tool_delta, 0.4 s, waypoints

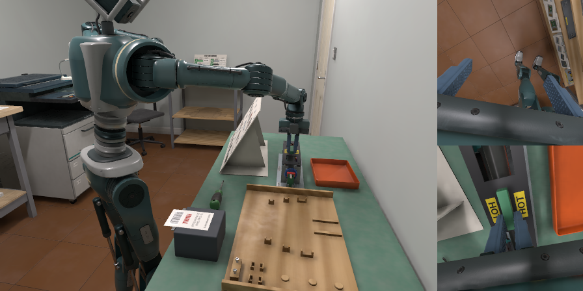R 285 434 1105, -1 100 -3, 98 0 -21, 13. L -297 261 1513, 0 100 0, 62 0 -78, 110. Base. Camera 532, 0 35 94, 100 1 0

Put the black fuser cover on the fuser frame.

R501500505500499500487 L501500500500500500500 B500500500
